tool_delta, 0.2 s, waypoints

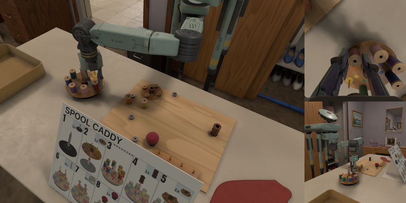R -221 636 689, 0 100 0, -91 0 -40, 30. Base. Camera 709, 4 73 68, 100 -5 0

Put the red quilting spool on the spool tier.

R500500499500500500506 B499500500
